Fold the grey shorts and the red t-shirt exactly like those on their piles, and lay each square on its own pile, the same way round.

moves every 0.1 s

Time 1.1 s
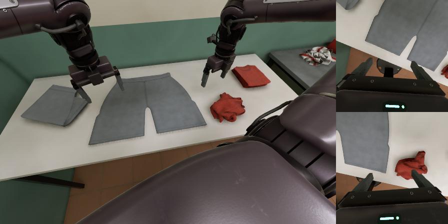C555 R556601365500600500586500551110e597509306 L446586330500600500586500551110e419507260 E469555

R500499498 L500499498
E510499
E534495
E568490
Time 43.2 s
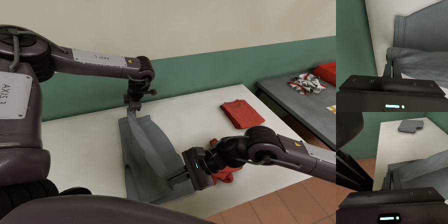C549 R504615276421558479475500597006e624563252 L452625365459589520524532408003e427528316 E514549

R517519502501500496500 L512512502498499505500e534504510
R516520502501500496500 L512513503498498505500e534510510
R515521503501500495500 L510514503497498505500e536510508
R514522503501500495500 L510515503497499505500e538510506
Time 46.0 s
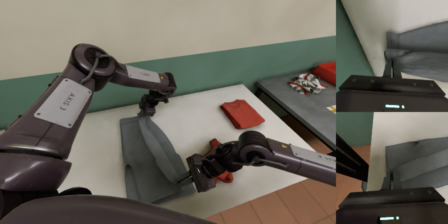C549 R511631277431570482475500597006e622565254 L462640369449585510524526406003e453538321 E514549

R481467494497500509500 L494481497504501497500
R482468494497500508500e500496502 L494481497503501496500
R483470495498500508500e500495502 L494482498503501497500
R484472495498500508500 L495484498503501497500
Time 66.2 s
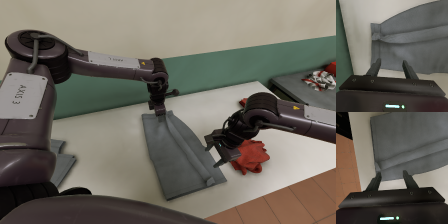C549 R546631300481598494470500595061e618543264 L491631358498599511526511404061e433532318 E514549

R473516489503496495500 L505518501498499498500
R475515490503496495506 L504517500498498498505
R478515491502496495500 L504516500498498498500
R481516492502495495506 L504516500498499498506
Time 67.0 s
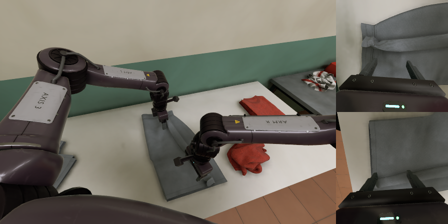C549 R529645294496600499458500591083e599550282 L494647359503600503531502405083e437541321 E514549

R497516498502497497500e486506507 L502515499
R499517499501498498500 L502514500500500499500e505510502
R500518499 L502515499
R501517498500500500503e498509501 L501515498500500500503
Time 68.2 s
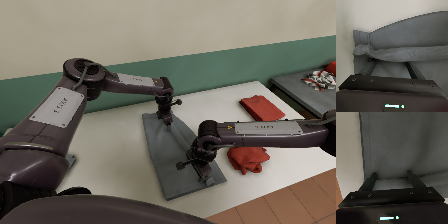C549 R535656296500600500455500589086e599554282 L501656362504600501533500406083e446548322 E514549

R521499508 L516499506
R523499508 L517499507
R525500509 L518500508501499500500
R524500509 L518499508
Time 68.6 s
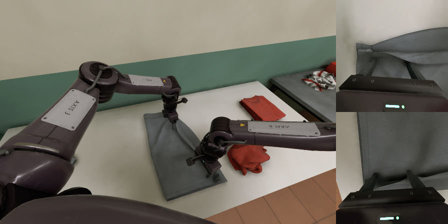C549 R545656301500600500455500589085e605552277 L508656366504600501535500406085e455551322 E514549

R515499506 L511499504
R505499502
L499500499
L499499499500500499500
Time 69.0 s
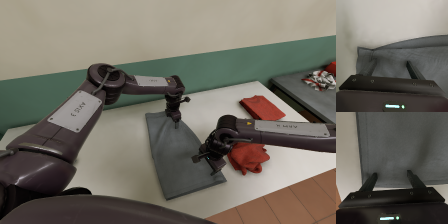C549 R548656302500600500455500589085e607551275 L511656367504600502535500406085e458552321 E514549

hold
hold
hold
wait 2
L500500500
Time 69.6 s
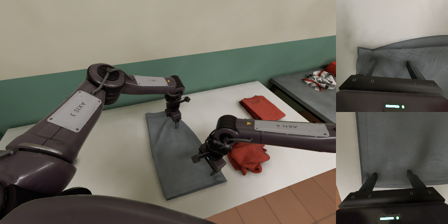C549 R548656302500600500455500589085e607551275 L511656367505600501535500406085e458552321 E514549

hold
hold
hold
R500497499 L499497499
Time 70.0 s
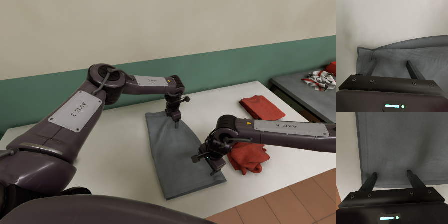C549 R548656302500600500455500589085e607551275 L512656367505600501535500406085e458552321 E514549

R500494499 L499494499
R499492499 L500492499
R499491499e500493501 L500491499
R500490499 L499490499
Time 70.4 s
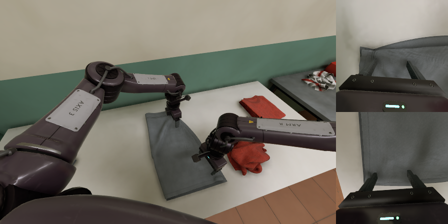C549 R548653302500600500455500589085e608550275 L512653367505600501535500406085e458550321 E514549

R500489499 L499489499
R500488499 L499488499
R500487499500501500496 L499487498500500500497
R500487500500502500500 L498486496500501500500
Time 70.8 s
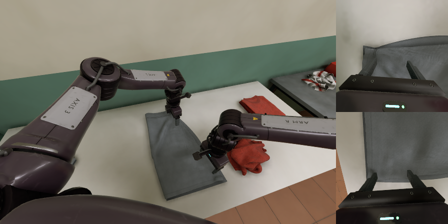C549 R548648302500600500456500590085e609547274 L512649367505600501535500406085e456547322 E514549

R501486501500503501492 L495485495
R502485504500504502500 L491485489500502499500e486487500
R504485506499505502495 L487485483500503499491
R505485508499505502500 L482484477500503499500
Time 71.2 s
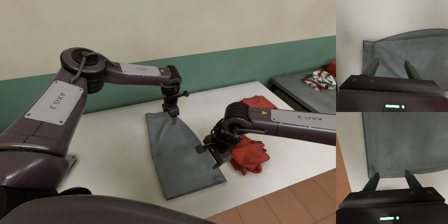C549 R550641305497600499462499592072e611544272 L507641362506600502532500405073e449541322 E514549

R506485511499504501496 L478484473500502499496
R507485513500504501500 L475484470500502499500
R508485514500505502497 L473485467500502500496
R510485514499505502500 L472486465500502500500e463488489
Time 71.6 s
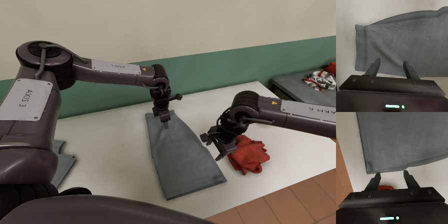C549 R554635311494600499468499595065e613542269 L497635349507600502529500404065e432537319 E514549

R510486514499504501497 L472486465500502499497
R509487514500503501500e497491501 L473487466500502499500
R507489513500503501500e497489501 L475489469500502500500
R507490512500503501500e496491502 L478491472
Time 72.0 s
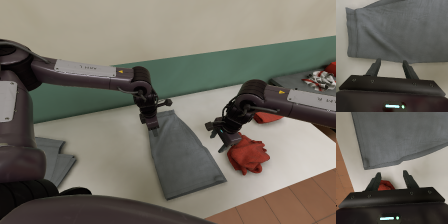C549 R558630317492600498473500596062e613538269 L485630335508600503526500403062e416533312 E514549

R507492509500502501500 L481492476499501500500
R504495505500501501500 L489495486
R501498500500501500497 L497498495500501500497
R500500499500500500500 L500499499500500500497
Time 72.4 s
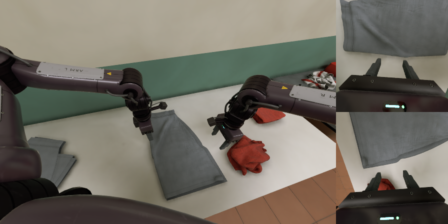C549 R559628319492600498475500597062e613536269 L481628330509600502525500403062e409533309 E514549

hold
hold
L500499499500500500497
hold
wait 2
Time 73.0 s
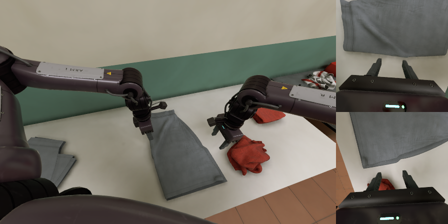C549 R559628319491600498475500597059e613536269 L481628330509600502525500403059e409533309 E514549

L501500499
hold
R500499499 L501499499
hold
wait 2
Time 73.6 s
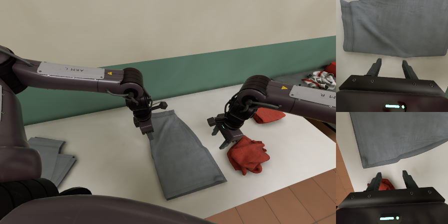C549 R559628319491600498475500597059e613536269 L481628330509600502525500403059e409533309 E514549

R495504502 L502504494500500501500
R489509504500500499500 L503510489
R485513506500500498500 L504514487500500501500
R483514507 L505514485500500502500
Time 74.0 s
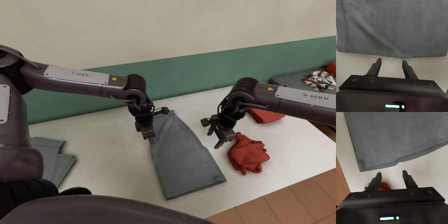C549 R554633322493600498475500597059e609538273 L483633326507600502525500403059e411534310 E514549

R482516507501500498500 L506515484500500502500
R482517507 L507517483
R483517507501500498500 L506518483500500502500
R484517507501500498500 L506518484e517506509
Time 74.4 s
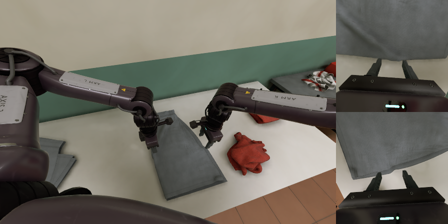C549 R546640325496600499475500597059e601542280 L486641319504600502525501403059e416538314 E514549

R485518506501500498500 L505517486499500502500
R487517506501501498500 L504517488499501502500
R491516504501501498500 L503516491500500502500
R494515502501500498500 L502515494500500502500
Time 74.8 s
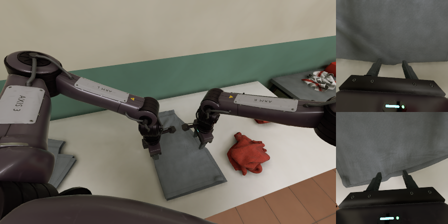C549 R541648328499600500475500597059e594547285 L487648315501600501525500403059e423541317 E514549

R497514500 L502514497500500502500
R499513499 L501513498
R501512499 L500511499
R501510499e495503504 L500510499
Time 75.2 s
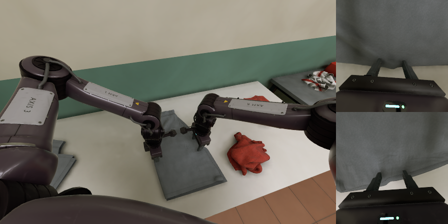C549 R541653328500600500475500597059e591550286 L487654315499600500525501403059e425545318 E514549

R500508499e495503503 L500509499
R500507499 L500507499
R500506498 L500506499
R501504498 L500504499
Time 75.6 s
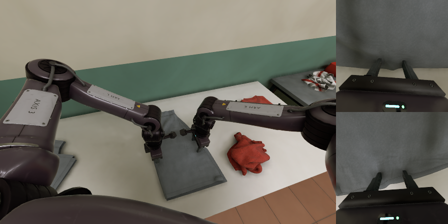C549 R541657328500600500475500597059e591552286 L487657315499600501525501403059e426547319 E514549

R501502499 L500502499
hold
L500502499
hold
R500501499500500499500
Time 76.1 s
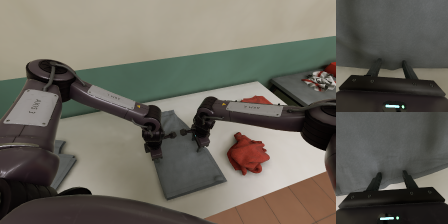C549 R541657329500600500475500597059e591552287 L488657315499600501525501403059e427547319 E514549

R500501499500500499495 L500502499500500500495
hold
hold
hold
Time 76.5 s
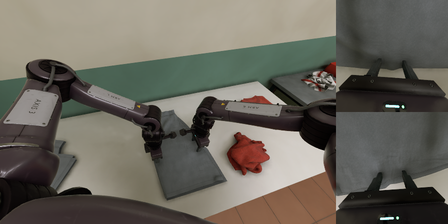C549 R541657329500600500475500597055e590552287 L488657315499600501525501403057e427547319 E514549

hold
R501502498500500500497
hold
hold
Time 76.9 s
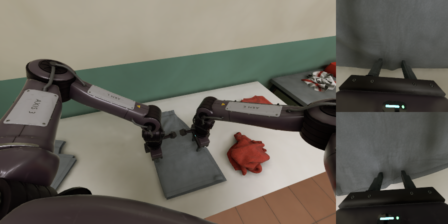C549 R541657329500600500475500597052e590552287 L488657315500600501525501403054e427547319 E514549

R501501498500500500496 L500502499499500500494
hold
R500502499
R500502499500500500494 L500502498500500500494
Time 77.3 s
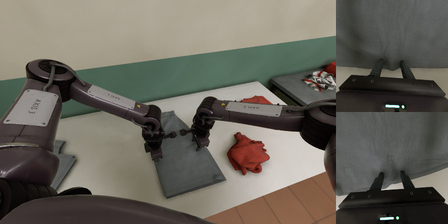C549 R541657329500600500475500597043e590552287 L488657315500600501525501403043e427547319 E514549

hold
L499502498500500500497
R501502498500500500494 L499502498500500500493
hold
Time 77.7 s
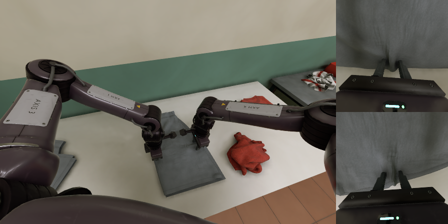C549 R541657329500600500475500597037e590552287 L488657315500600501525501403036e426547319 E514549

R501502498500500500497
R501502498500500500494 L500502498499500500494
hold
R500502499500500500497
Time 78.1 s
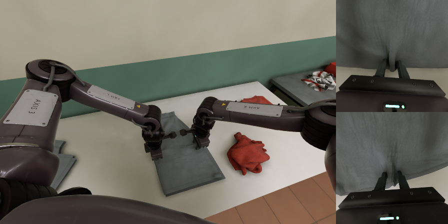C549 R541657329500600500475500597029e591552287 L488657315500600501525501403031e426547319 E514549

hold
hold
R501502498500499500496 L499503499500500500494
hold
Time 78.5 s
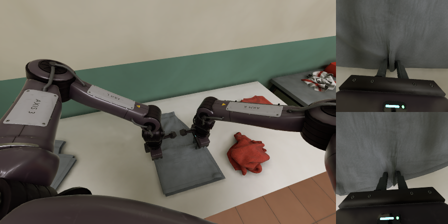C549 R541657329500600501475499597025e590552287 L488657315500600501525501403026e426547319 E514549

R501502499499500500497 L499502498499500500497
hold
R500502498
hold
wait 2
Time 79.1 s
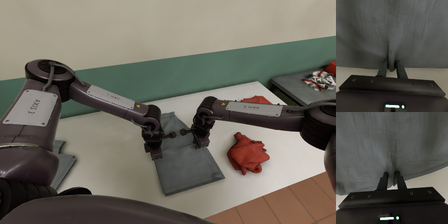C549 R540657329500600500475500597023e590552287 L488657315500600500525500403023e426547319 E514549

R500499499 L500500499500500500500
hold
hold
L500500499
hold
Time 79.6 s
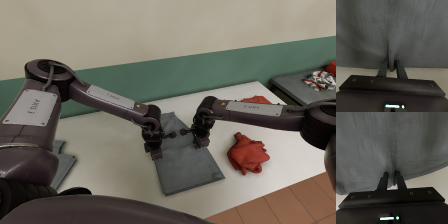C549 R540657329500600500475500597022e590552287 L488657315500600500525500403023e426547319 E514549

R500501499
R500502499 L500502499
R500502499500500500495 L500503499500500500494
R500502499
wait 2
